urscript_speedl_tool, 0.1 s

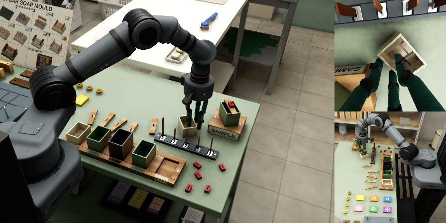R 125 814 933, 0 100 0, -97 0 -22, 27. Base. Camera 847, 2 63 77, 100 -3 0

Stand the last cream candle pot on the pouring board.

speedl(in_tool([0.001, 0.001, 0.005, -0.01, 0.00, -0.04]), a=5)
rq_move(254)
set_base([0.000, 0.000, 0.00])
